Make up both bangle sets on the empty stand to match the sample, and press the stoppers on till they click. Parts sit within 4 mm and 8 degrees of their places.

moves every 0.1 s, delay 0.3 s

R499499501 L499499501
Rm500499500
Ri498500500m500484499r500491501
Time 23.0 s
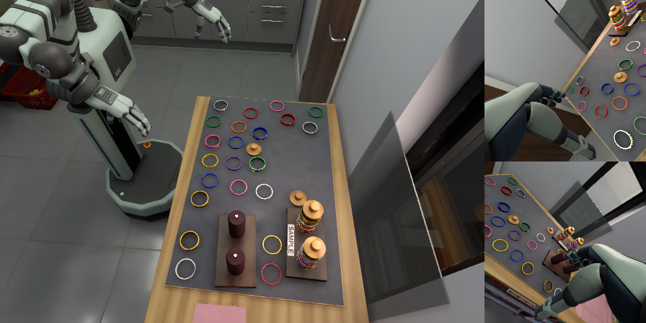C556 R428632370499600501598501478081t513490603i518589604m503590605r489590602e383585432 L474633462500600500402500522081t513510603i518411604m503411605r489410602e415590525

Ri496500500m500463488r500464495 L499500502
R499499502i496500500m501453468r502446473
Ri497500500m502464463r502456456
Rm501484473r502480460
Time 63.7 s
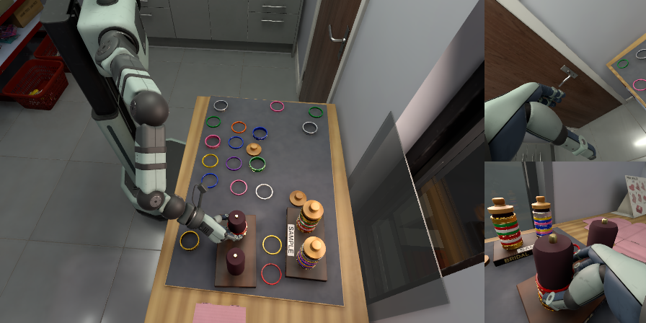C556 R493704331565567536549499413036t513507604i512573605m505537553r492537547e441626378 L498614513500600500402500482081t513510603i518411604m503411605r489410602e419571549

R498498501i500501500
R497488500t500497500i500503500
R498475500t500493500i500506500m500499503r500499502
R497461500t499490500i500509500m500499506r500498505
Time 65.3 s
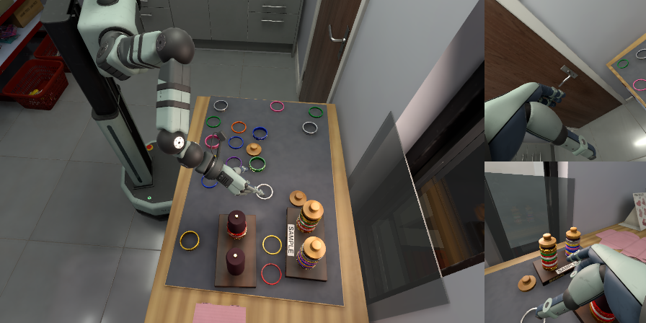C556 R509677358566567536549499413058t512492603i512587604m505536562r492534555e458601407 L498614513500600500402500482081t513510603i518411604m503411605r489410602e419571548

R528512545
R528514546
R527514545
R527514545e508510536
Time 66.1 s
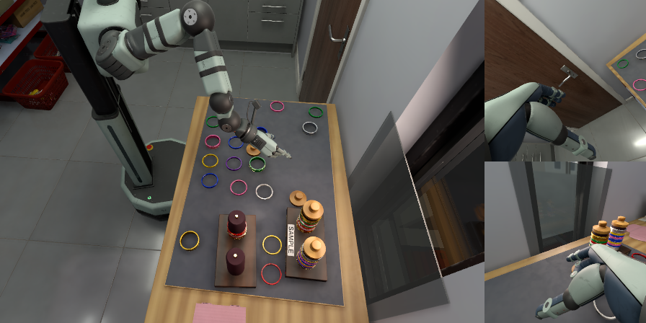C556 R533687396564567536550499413058t512492603i512587604m505536562r492534555e468602440 L497614513500600500402500482081t513510603i518411604m503411605r489410602e419571548

R527514544e503517522
R527514544500501501500e503520521
R527514544
R527514545500500500500
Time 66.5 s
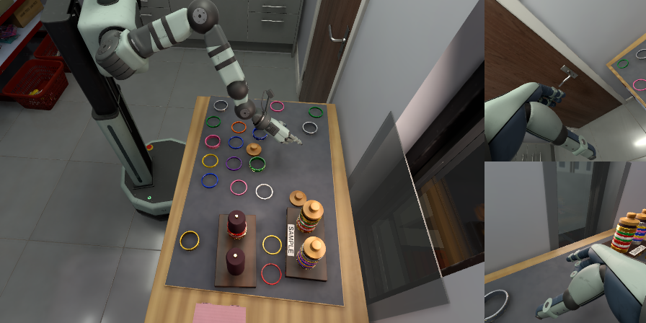C556 R545694415564567536550499413058t512492603i512587604m505536562r492534555e470608452 L498614513500600500402500482081t513510603i518411604m503411605r489410602e419571548

R528515545
R528515544
R527515544
R526514544500500500500
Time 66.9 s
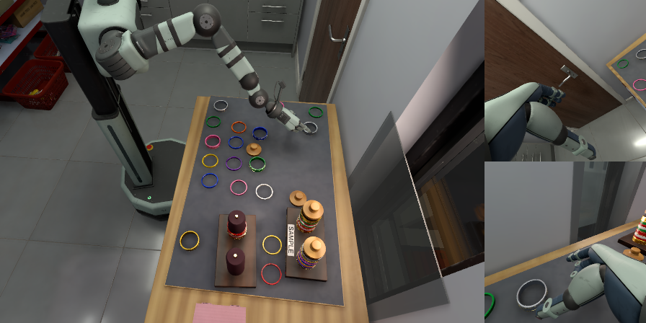C556 R557701434564568536549500413058t512492603i512587604m505536562r492534555e471616460 L498614513500600500402500482081t513510603i518411604m503411605r489410602e419571548

R525513541
R521510533
R514506523
R506502512
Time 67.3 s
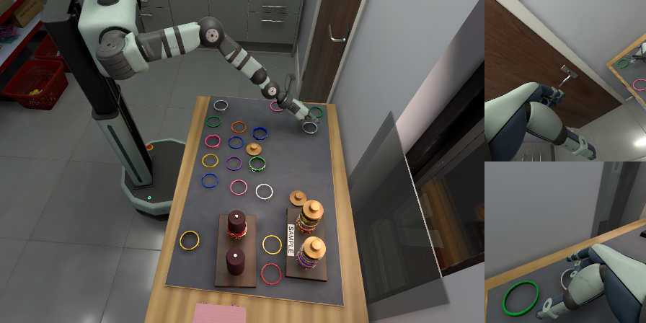C556 R569708453564568536549500413058t512492603i512587604m505536562r492534555e472630464 L498614513500600500402500482081t513510603i518411604m503411605r489410602e419571548

hold
hold
hold
hold
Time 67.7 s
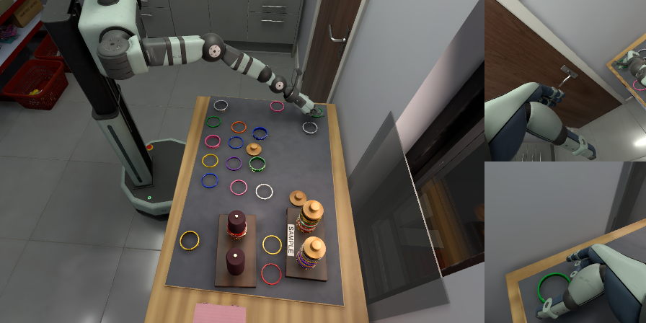C556 R575711463564568536549500413058t512492603i512587604m505536562r492534555e472642465 L498614513500600500402500482081t513510603i518411604m503411605r489410602e419571548

hold
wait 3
R498513500t500507501i500497501
R498525500t500511501i500493501
R498521500t500513501i500490501
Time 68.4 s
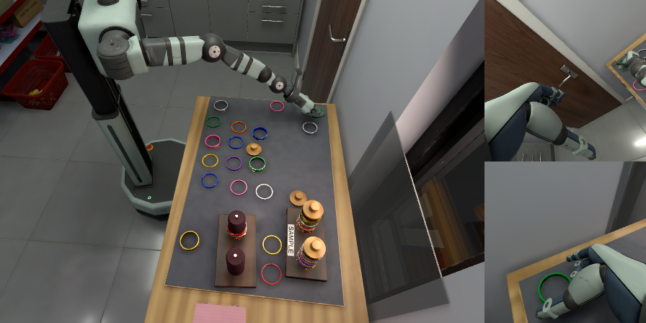C556 R575711463564568536549500413058t512492603i512587604m505536562r492534555e472642465 L498614513500600500402500482081t513510603i518411604m503411605r489410602e419571548

Rt500512500i500490500
Rt499506500i500490500
Rt498506500i500495500
Rt498506500i500495500
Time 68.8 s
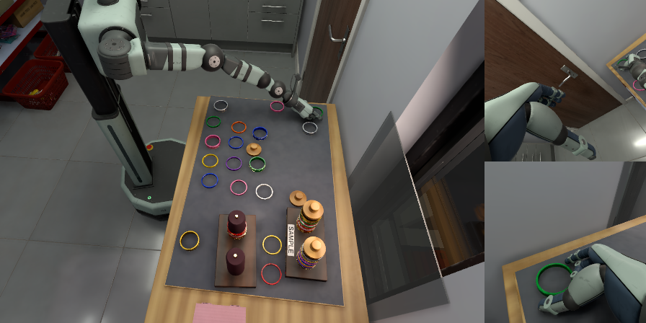C556 R575718464564568536549500413048t513498604i512582606m505536562r492534555e471651463 L497614513500600500402500482081t513510603i518411604m503411605r489410602e419571548

Ri500495500
hold
R497499499t498502500i500498500
R497489498t498506500i500494500r500500499
R495478494t499511500i500489500m500500498r500500497
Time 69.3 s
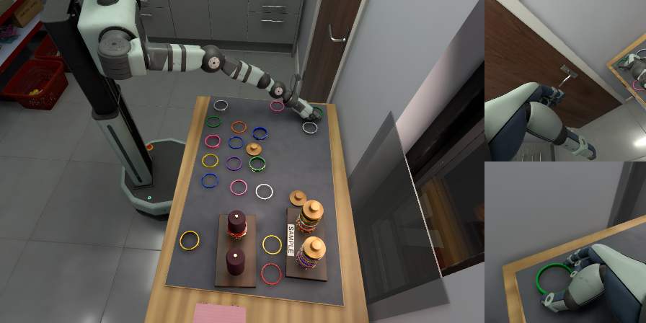C556 R576718464564568536549500413038t514505604i513574605m505536562r492534555e471651463 L497614513500600500402500482081t513510603i518411604m503411605r489410602e419571548

R487470481500501500500t500512500i500488500m500500497
R476472468t501513500i500488500
R470477459500501500500i501488499m500500497r500500498
R469482454m500500497r500500498
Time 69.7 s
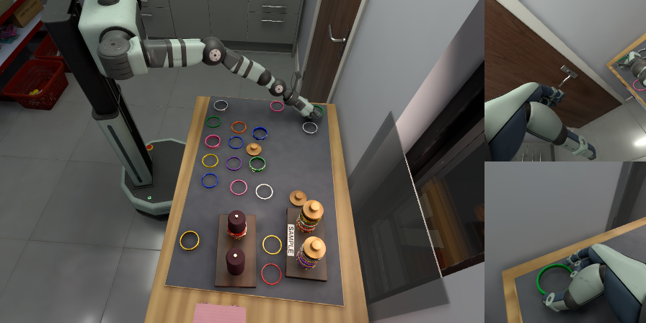C556 R575713461564568536549500413036t513506604i513572605m505536561r492534553e472645464 L498614513500600500402500482081t513510603i518411604m503411605r489410602e419571548

R469485453500501501500t501512499r500500498
R469485453m500500497r500500498
R469484454500501500500
R469484454m500500498r500501498
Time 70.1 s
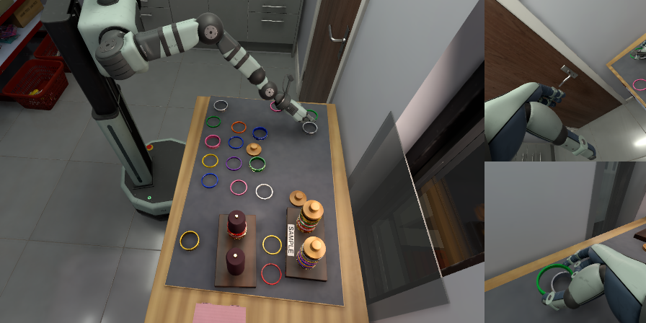C556 R563704444564568535548500412035t513506605i513572605m505536557r492534551e472623462 L497614513500600500402500482081t513510603i518411604m503411605r489410602e419571548

R469484454499501500500
R469484455m500501498e496482480
R469484454500501500500e496484479
R469484454r500501499
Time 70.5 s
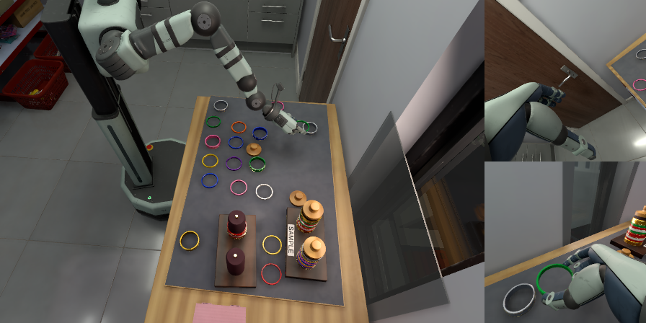C556 R552698426565568534547500412035t514506605i513572605m505536555r492534549e471611453 L498614513500600500402500482081t513510603i518411604m503411605r489410602e419571548

R469484454500501501500
R469484453500502500500
R469484454
R469484455500501500500
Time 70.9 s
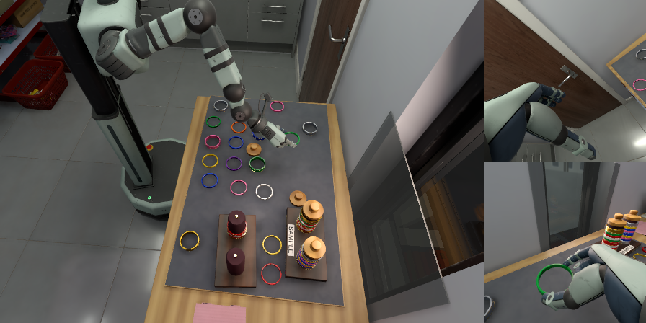C556 R538691404565568533546500411036t514506605i513572605m505537553r492535548e469603444 L498614513500600500402500482081t513510603i518411604m503411605r489410602e419570548

R469484455
R469484455500501500500
R469486454e489500467
R469488453500501500500
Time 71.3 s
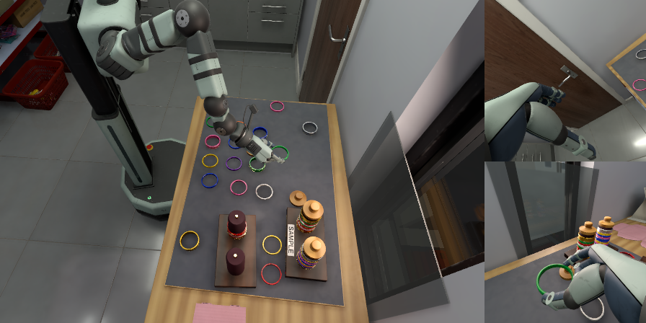C556 R526684384566568532544500410036t514506605i513572605m505537553r492536547e465598431 L497614513500600500402500482081t513510603i518411604m503411605r489410602e419571548

R468491453
R468493453500501500500
R468496453
R468497453500501500500
